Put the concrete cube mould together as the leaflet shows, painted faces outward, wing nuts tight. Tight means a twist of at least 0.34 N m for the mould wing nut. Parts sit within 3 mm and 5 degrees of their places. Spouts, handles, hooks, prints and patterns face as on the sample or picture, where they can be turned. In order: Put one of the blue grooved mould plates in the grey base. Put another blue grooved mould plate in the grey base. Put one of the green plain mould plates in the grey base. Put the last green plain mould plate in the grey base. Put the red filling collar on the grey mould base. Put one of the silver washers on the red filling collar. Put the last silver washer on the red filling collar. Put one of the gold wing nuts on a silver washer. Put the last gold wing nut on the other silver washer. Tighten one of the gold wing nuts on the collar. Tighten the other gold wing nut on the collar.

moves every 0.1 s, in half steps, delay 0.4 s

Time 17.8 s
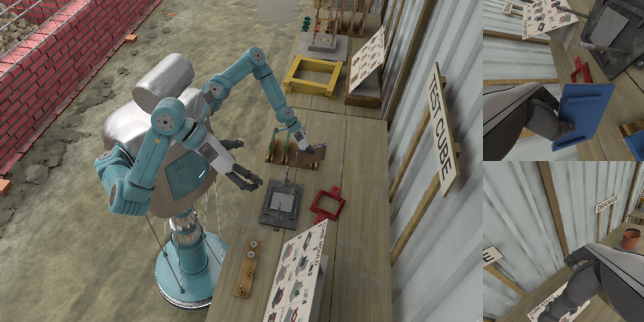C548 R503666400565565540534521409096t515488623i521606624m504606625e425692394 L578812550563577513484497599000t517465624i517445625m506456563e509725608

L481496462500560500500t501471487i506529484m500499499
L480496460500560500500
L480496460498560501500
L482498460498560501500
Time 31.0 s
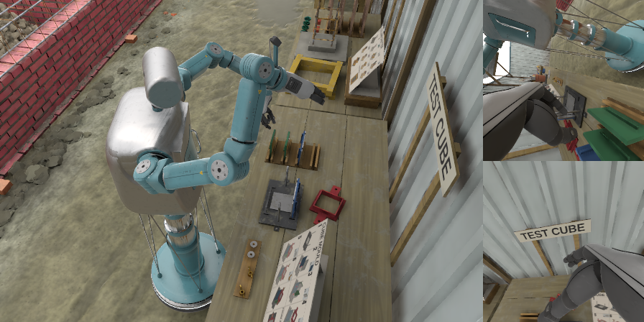C548 R545666473525565572585521452096t515488623i521606624m504606625e489692419 L534806592552581472546502589018t515476625i515430626m507456574e463731628

L541506484503442497500e516482492
L542506486503442497500e532474483
L542506486501442497500e556460466
L544506487501442497500e569458454
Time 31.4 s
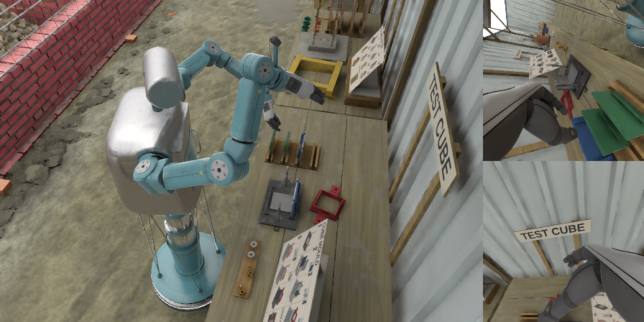C548 R545666473525565572585521452096t515488623i521606624m504606625e489692419 L543807590560580497505501600018t515476625i515430626m507456574e459729630

L547506488503440497500e569474447
L546512491506440500500e564500447
L549512490504442501500e555516450
L551514489504442499500e554534446
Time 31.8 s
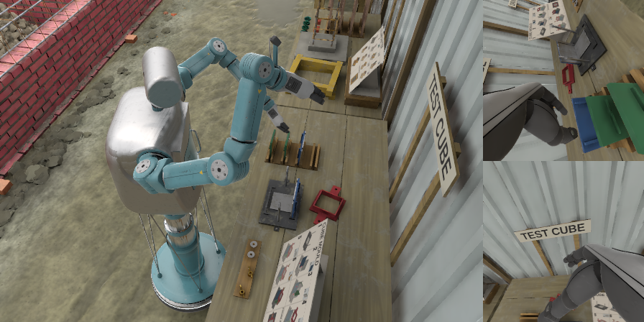C548 R545666473525565572585521452096t515488623i521606624m504606625e489691419 L551809588557579523463500593018t515476625i515430626m507456574e467724626

L554514486504442499500e549544444
L551518487502448499500e545554440
L547522488502454499500e540556438
L539524491502462499500e533548440
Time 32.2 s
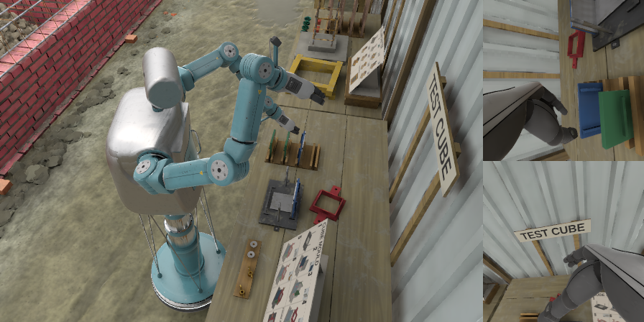C548 R545666473525565572585521452096t515488623i521606624m504606625e489692419 L561811586542578547427498569018t515476625i515430626m507456574e480722615

L529526492500470500500
L518520496500480500500
L510514499502490499500
L503508501502496499500
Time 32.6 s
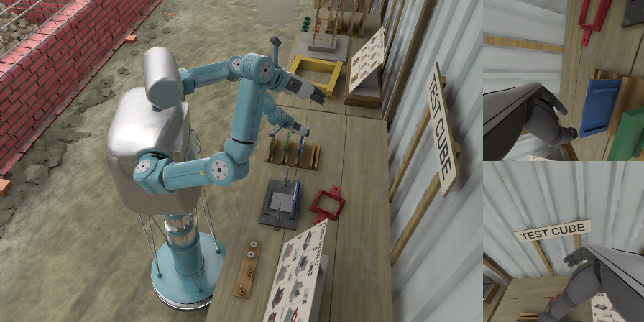C548 R545666473525565572585521452096t515488623i521606624m504606625e489691419 L570815584521577560407496538018t515476625i515430626m507456574e490732602

hold
hold
L499516498499500498500
L499534496497498499500
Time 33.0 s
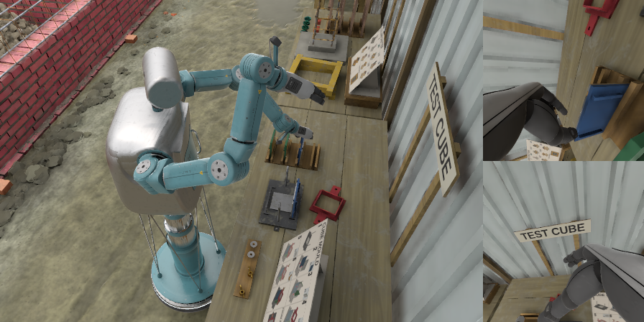C548 R545666473525565572585521452096t515488623i521606624m504606625e489692419 L573819584513576563403496525018t515476625i515430626m507456574e494738593

L499544496
L499542498
L499538498
L499532498
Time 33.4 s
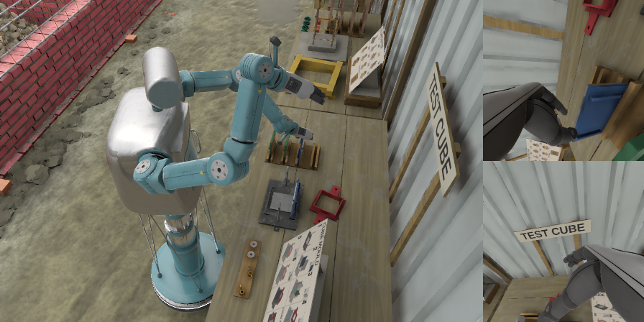C548 R545666473525565572585521452096t515488623i521606624m504606625e489692419 L573822583513577563403496525018t515476625i515430626m507456574e494739593

L499520498
L500506500
hold
hold
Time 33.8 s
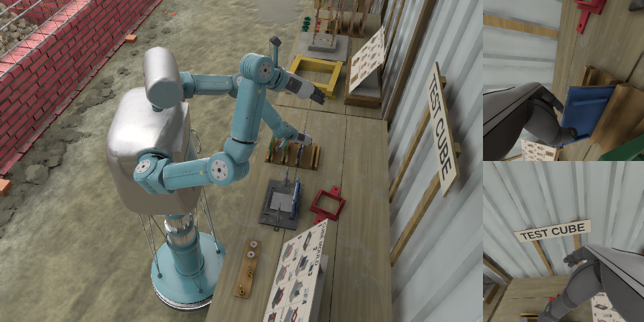C548 R545666473525565572585521452096t515488623i521606624m504606625e489692419 L573830583512577563403496524018t515476625i515430626m507456574e494746589

hold
Lt500493500i500505500
hold
Lt500494500i500506500
Lt500495500i500506500
Lt500495500i500506500
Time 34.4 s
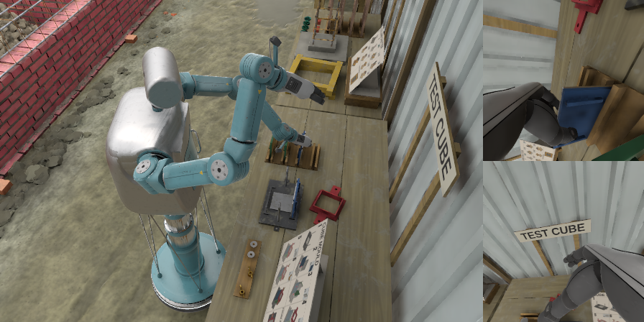C548 R545666473525565572585521452096t515488623i521606624m504606625e489692419 L573832583513577563403497524018t515476625i515430626m507456574e494748588

Lt500495500i500506500
Lt500499500i501506500
Li501506500
Lt501493498i501506498
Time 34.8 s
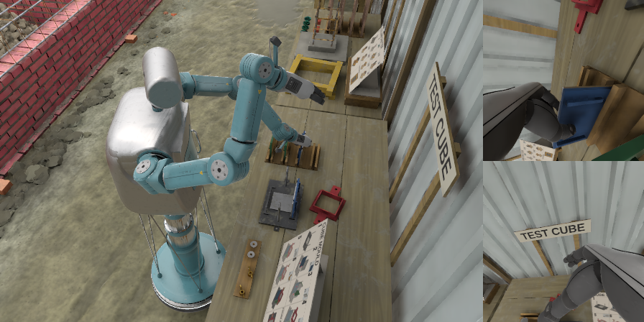C548 R545666473525565572585521452096t515488623i521606624m504606625e489692419 L573832583513577563403497524007t515469625i515437626m507456574e494748588

Lt502480493i503516493m500500498
Lt503470487i505525487m500500497
Lt504468485i506529485m500500497
Lm500500497
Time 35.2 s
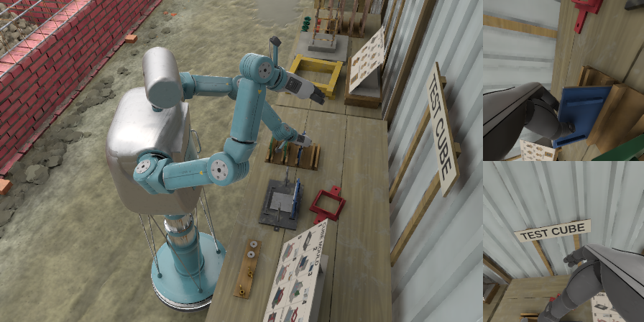C548 R545666473525565572585521452096t515488623i521606624m504606625e489692419 L573832583513577563403497524003t515467625i516442626m507456574e494748588

Lt504470486m500500497
L500492500m500500497
L500478500m500500497
L502464499e504470511
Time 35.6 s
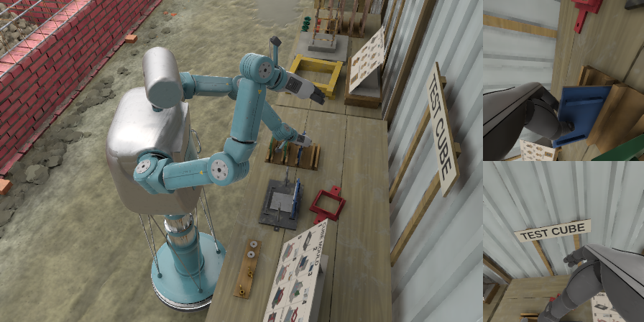C548 R545666473525565572585521452096t515488623i521606624m504606625e489692419 L573832583513577563403497524000t515464624i516444625m507456570e494748588

L504450499m500500497
L501442496
L499442496m500500497
L498436494
L492428490
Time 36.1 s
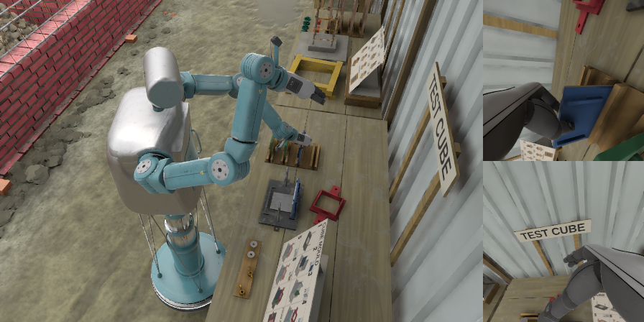C548 R546666473524565572585522452096t515488623i521606624m504606625e489692419 L573829583513577562403496524000t516464624i516444625m507456567e494745590

L485416475e499448517
L475412458501500497500e498444513
L466418442e501450504
L457430430t500470486m500499499e506460492
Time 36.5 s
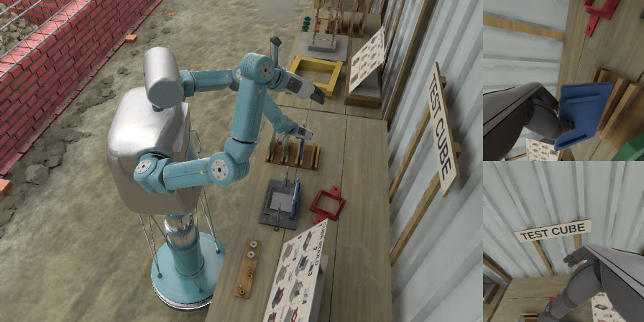C548 R545666473525565572585521452096t515488623i521606624m504606625e489692419 L573818583513577562403497524000t517464624i516444625m507456564e494738594

L453444423e509468482
L449456416e512474473
L447466412e516484465
L447474410499500498500e518488458
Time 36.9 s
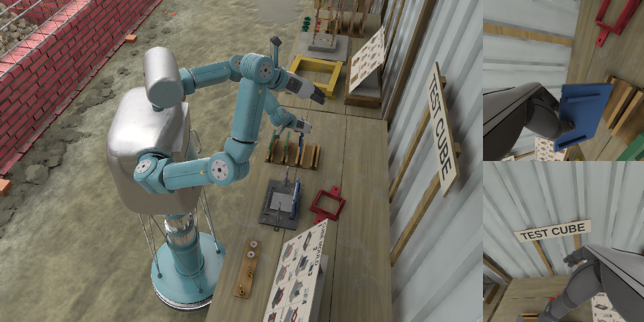C548 R545666473525565572585522452096t515488623i521606624m504606625e489692419 L568802575514577563403498524000t517464624i516444625m507456563e493727597

L447482410e519492449
L447484410e519496443
L444492409e519506437
L446498408e518512428
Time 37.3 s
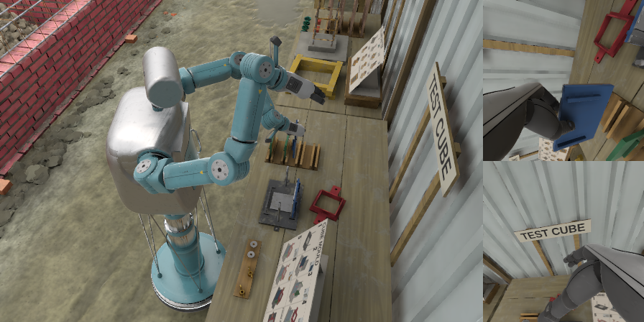C548 R545666473525565572585521452096t515488623i521606624m504606625e489692419 L558792558514577563403498524000t517464624i516444625m507455563e495722592

L447508410e515514425
L447520412499500498500e511520420
L451532417e505532422
L454548425e500544426
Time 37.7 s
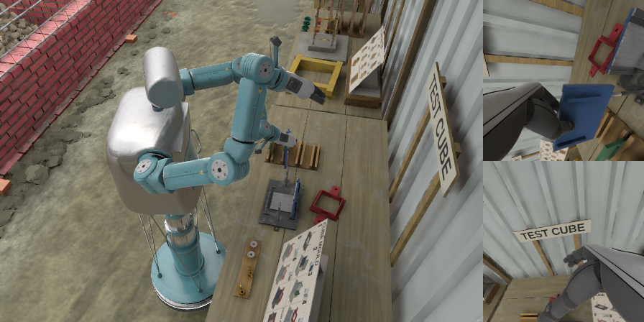C548 R545666473525565572585521452096t515488623i521606624m504606625e489692419 L546790539515577562403499525000t517464624i516444625m507455563e499722581

L461564435e495552430
L470578449e488570447
L480582465e482586466
L487578479499502498500e478590484
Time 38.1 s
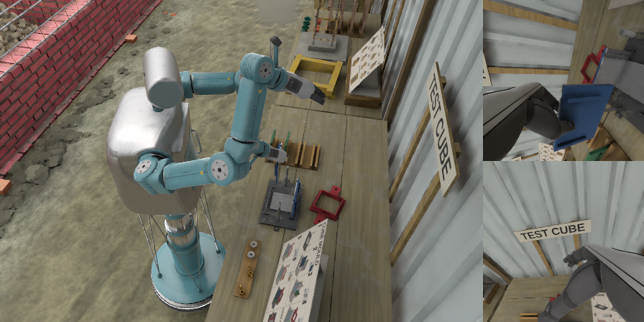C548 R545666473525565572585521452096t515488623i521606624m504606625e489691419 L536795521516577562403500524000t517464624i516444625m507455563e502727564

L492564490e478576497
L498546494t500471486i506530484e480558503
L499530498e484540503
L499520498e488528502
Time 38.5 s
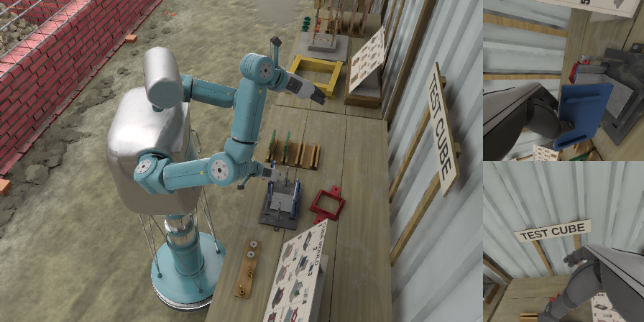C548 R545666473525565572585522452096t515488623i521606624m504606625e489691419 L529811510515577562403500524000t517464624i516444625m507455563e499742552

L499510498
hold
hold
hold
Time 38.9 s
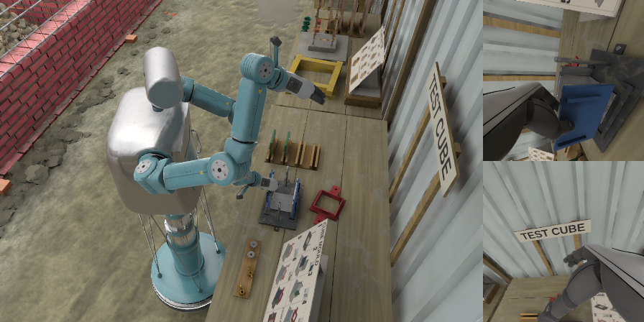C548 R545666473525565572585521452096t515488623i521606624m504606625e489691419 L528823509516577562403500525000t517464624i516444625m507455563e495756552

hold
L498502501498502501500
L499508503498506501500
L499510503498506501500
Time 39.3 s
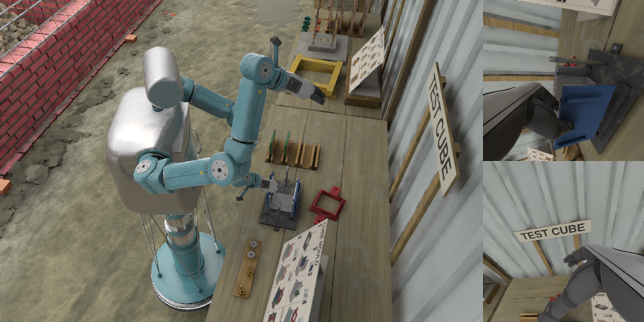C548 R545666473525565572585521452096t515488623i521606624m504606625e489692419 L528825509516577562403500525000t516464624i516444625m507455563e494758552

L498508501498506501500
L498508501
L500508500
L499506498
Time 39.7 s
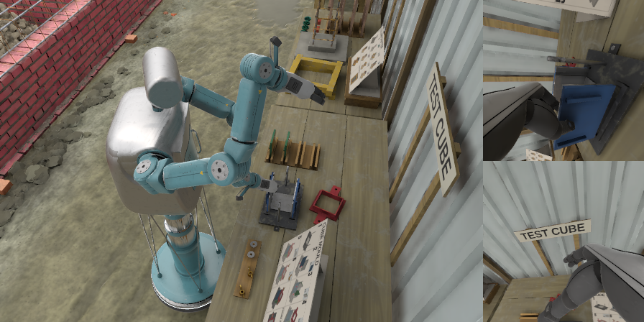C548 R545666473525565572585522452096t515488623i521606624m504606625e489692419 L528827509517577561404500527000t516464624i516444625m507455563e494758553

L499504498
L499500498
hold
hold
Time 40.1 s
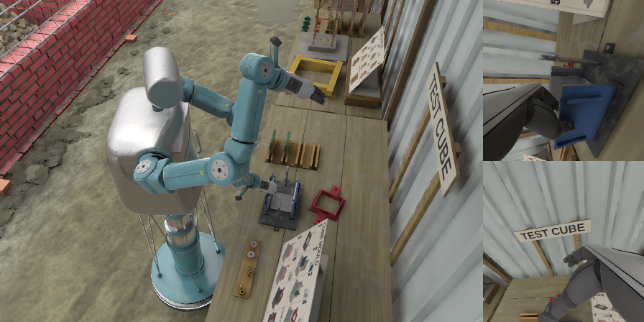C548 R545666473525565572585521452096t515488623i521606624m504606625e489692419 L528829509519578560404500529000t516464624i516444625m507455563e493760554

L498502501t499485495i502516494
Lt501500500i500501500
L498500501t500501500i500499500
Lt500501500i500499500
Lt500501499i500499499
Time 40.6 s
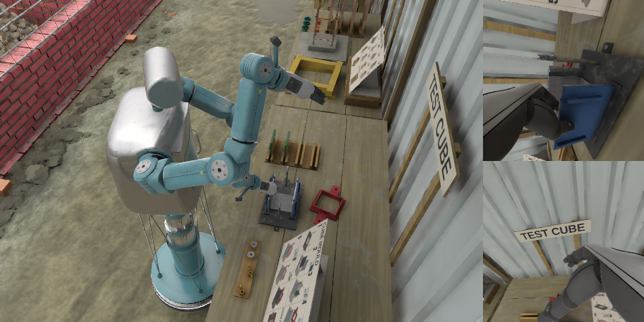C548 R545666473525565572585521452096t515488623i521606624m504606625e489692419 L528831509519578560404500529000t516464624i516444625m507455563e493760554

Lt500502499i500498499
Lt500508500i500492499m500502503
Lt500507501i500491500m500501504
Li499494500m499501508
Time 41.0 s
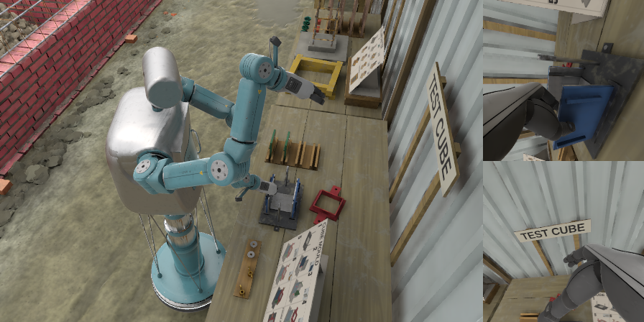C548 R545666473525565572585521452096t515488623i521606624m504606625e489692419 L528831509519578560404500529003t516466624i516441626m507455563e493760554

Lt499502500i499499500m499501507
L500492500m500500506
L500480500m500501503
L500470500m500500502
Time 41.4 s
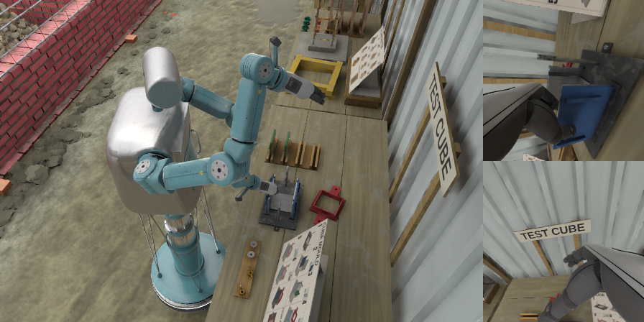C548 R545666473525565572585521452096t515488623i521606624m504606625e489692419 L528831509519578560404500529011t516472624i516434625m507456565e493760554

L500464500m500500502
L499460503
L500458506m500499501
L501452516e515468520
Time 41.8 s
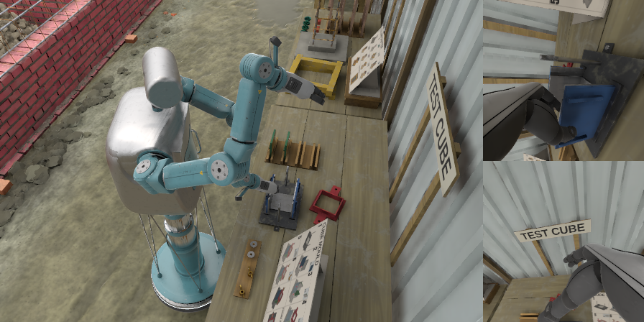C548 R545666473525565572585521452096t515488623i521606624m504606625e489692419 L528829509519578560404500529013t515473624i515433625m506457572e493759554

L503442527
L505436532
L503438533
L501448529
